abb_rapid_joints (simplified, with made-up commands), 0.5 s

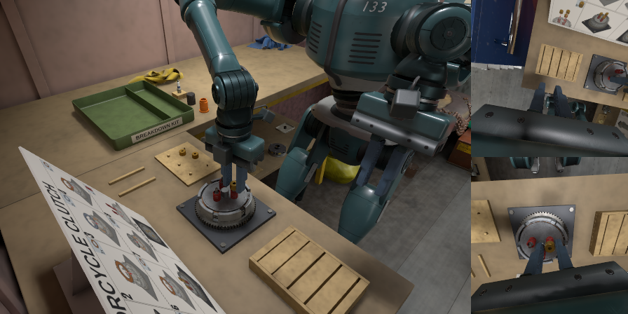R joints 106 5 -121 84 -69 64 60, 463 10 94, 1 -1 -100, -18 98 -1, 24. L joints 104 67 -91 126 -91 89 -120, 405 257 219, 26 0 -97, 1 -100 0, 18. Torso joints 394. Base. Camera 784 379 515, -54 -61 -58, -74 67 -1
T_ROB_R: MoveAbsJ [106.5,4.8,-120.7,84.4,-69.4,64.2,59.9], v10, fine, tool0;
T_ROB_R: g_MoveTo 24.4;
T_ROB_L: MoveAbsJ [103.7,66.9,-90.6,126.4,-91.4,88.8,-120.1], v10, fine, tool0;
T_ROB_L: g_MoveTo 18.1;
Set_torso [394.4];
Set_base [0.0,0.0,0.0];

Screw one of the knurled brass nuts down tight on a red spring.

T_ROB_R: MoveAbsJ [102.2,6.8,-115.0,84.0,-75.1,69.1,-7.6], v50, fine, tool0;
T_ROB_L: MoveAbsJ [103.7,66.9,-90.6,126.4,-91.3,88.8,-120.0], v10, fine, tool0;
Set_base [-0.1,0.2,0.0];
